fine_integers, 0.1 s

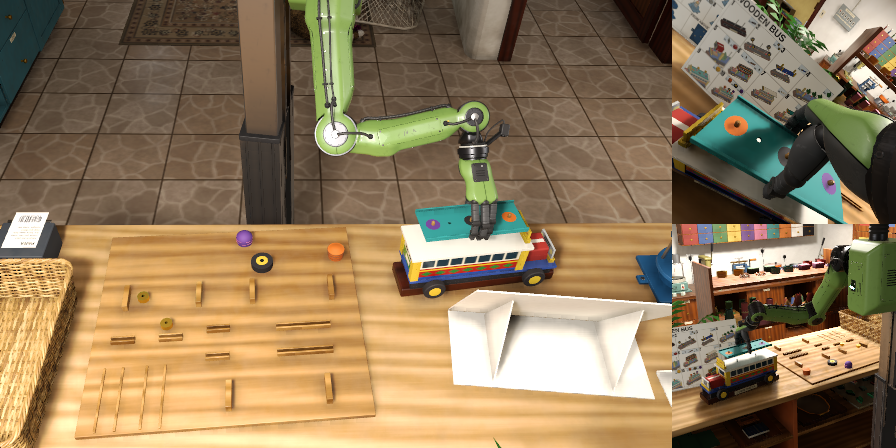R 432 -448 201, 0 -3 -100, 28 -96 3, 87, tips 14 -4 124, 20 98 125, 4 98 125, -12 98 121. Base. Camera 183 -1457 1172, -4 70 -72, 99 10 4
43240,-44807,20086,30791,4330,-118,8673,1440,-382,12435,2041,9760,12507,386,9823,12502,-1249,9832,12145,0,0,0

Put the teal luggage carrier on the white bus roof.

43285,-44628,19031,30900,4405,-97,7178,1371,2128,12540,2079,8319,12710,403,9153,12534,-1254,9446,12217,9,0,-4
